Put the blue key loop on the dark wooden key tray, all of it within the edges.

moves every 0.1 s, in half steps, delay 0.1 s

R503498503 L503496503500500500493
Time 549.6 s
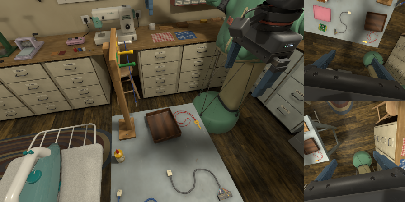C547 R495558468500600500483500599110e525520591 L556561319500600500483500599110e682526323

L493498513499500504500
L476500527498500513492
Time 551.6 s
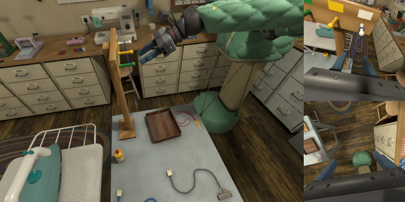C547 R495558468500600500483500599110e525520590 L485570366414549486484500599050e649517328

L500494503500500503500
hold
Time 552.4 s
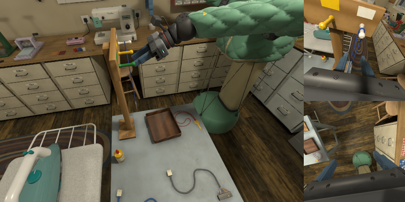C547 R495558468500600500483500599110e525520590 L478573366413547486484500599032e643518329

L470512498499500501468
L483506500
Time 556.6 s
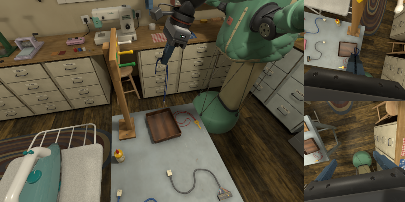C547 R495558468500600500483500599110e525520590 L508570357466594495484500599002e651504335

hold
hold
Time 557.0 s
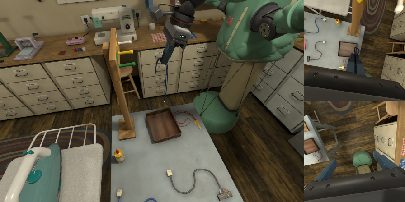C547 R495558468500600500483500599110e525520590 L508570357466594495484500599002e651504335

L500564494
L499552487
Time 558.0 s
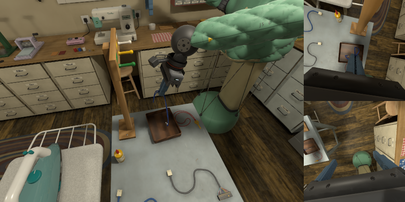C547 R495558468500600500483500599110e525520590 L505602348466594495484500599002e645514330

L499570487
L500580492
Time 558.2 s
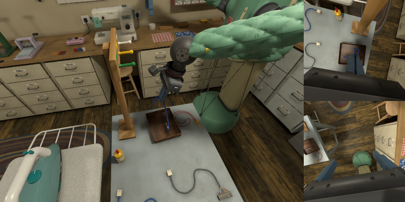C547 R495558468500600500483500599110e525520590 L505609346466594495485500599002e644516329

L503590500
L504596507
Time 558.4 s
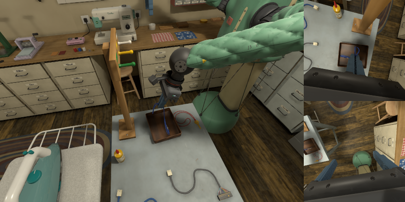C547 R495558468500600500483500599110e525520590 L504621345466594495484500599002e640520328

L506596514
L508596520
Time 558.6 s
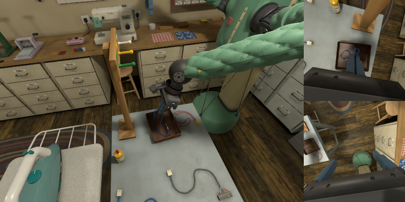C547 R495558468500600500483500599110e525520590 L505631346466594494484500599002e636522328

L508586523
L507572521
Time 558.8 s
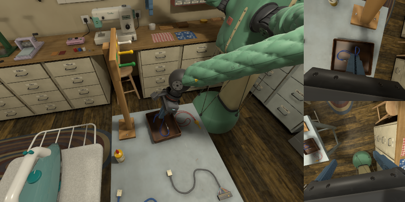C547 R495558468500600500483500599110e525520590 L505641348466594495484500599002e632524329

L507556518
L507540513
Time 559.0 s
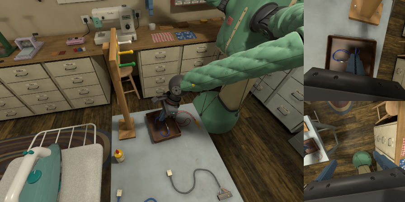C547 R495558468500600500483500599110e525520590 L506647349466594495485500599002e630525329

L504518507
L503504503
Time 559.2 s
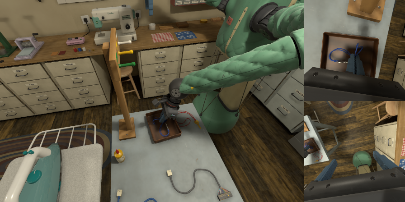C547 R495558468500600500483500599110e525520590 L506651350466594495484500599002e628527329

hold
hold
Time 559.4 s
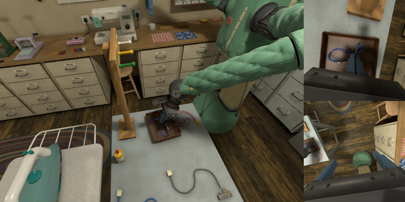C547 R495558468500600500483500599110e525520590 L506651350466594495485500599002e628527329

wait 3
L503494503
hold
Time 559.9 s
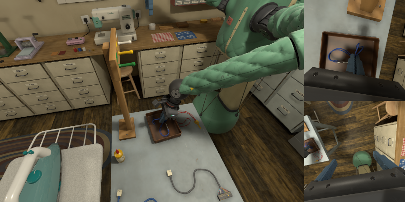C547 R495558468500600500483500599110e525520591 L506651350466594495485500599002e627527329

hold
hold
L504494501500500500524
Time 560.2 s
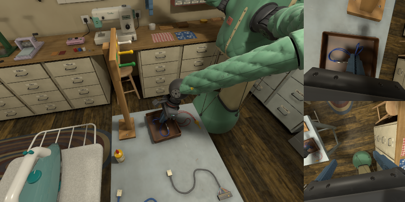C547 R495558468500600500483500599110e525520590 L506651350466594495484500599002e628526329

L504492501500500500528
L504486501
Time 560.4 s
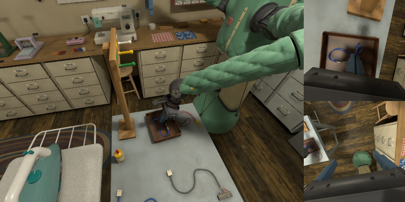C547 R495558468500600500483500599110e525520590 L506650350466594495484500599012e628526329

L506476503500500500515
L510450504
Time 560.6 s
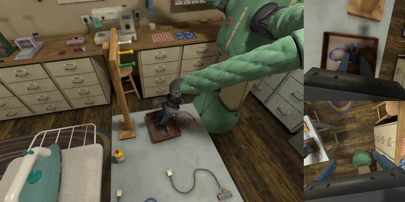C547 R495558468500600500483500599110e525520590 L506649350466594495484500599037e628526329

L516420504500500500520
L520396506
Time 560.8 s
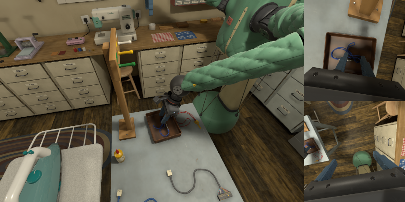C547 R495558468500600500483500599110e525520590 L508641350466594495484500599057e634524328

L520392506500500500522
L517404506e524476504
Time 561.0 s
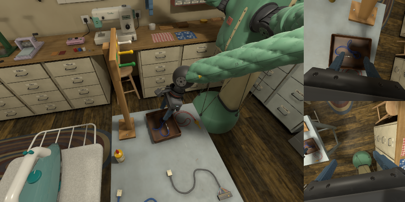C547 R496558468500600500483500599110e525520591 L510630351466594495485500599078e640522328

L513426504
L508456503
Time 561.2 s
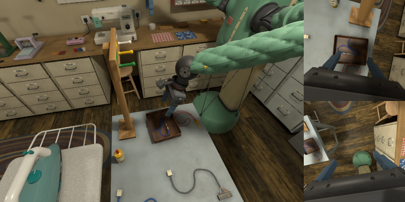C547 R496558468500600500483500599110e525520591 L511624351466594495485500599079e642520328

hold
hold
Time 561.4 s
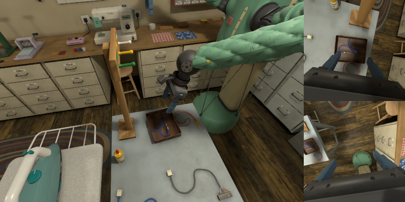C547 R495558468500600500483500599110e525520590 L512620351466594495485500599079e645519328

hold
hold
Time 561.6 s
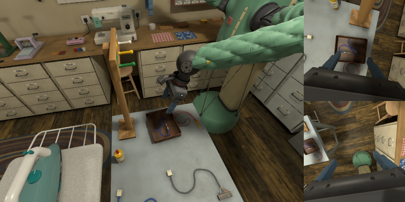C547 R495558468500600500483500599110e525520590 L511621351466594495484500599079e645519328

hold
hold
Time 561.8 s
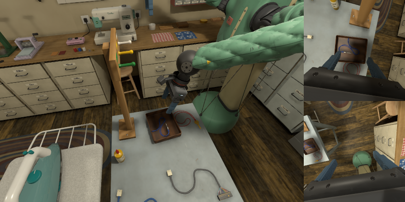C547 R495558468500600500483500599110e525520590 L512621351466594495484500599079e645519328

hold
hold
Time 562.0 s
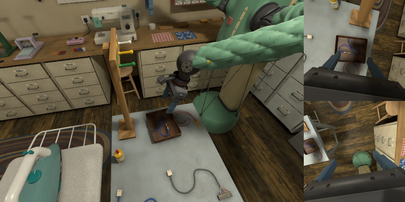C547 R495558468500600500483500599110e525520590 L512621351466594495484500599079e645519328

hold
hold
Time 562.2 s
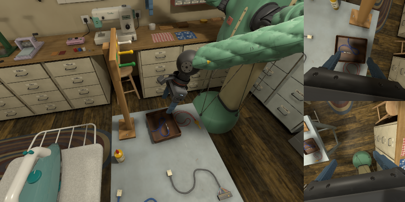C547 R495558468500600500483500599110e525520590 L512621351466594495484500599079e645519328

hold
hold
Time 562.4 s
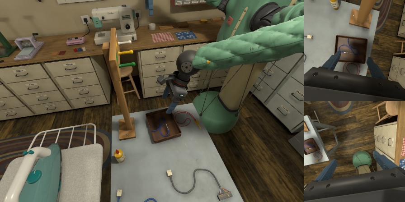C547 R495558468500600500483500599110e525520590 L511621351466594495484500599079e645519328

hold
hold
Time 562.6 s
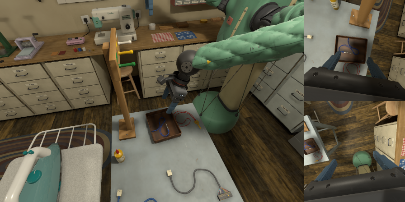C547 R495558468500600500483500599110e525520590 L512621351466594495484500599079e645519328

done
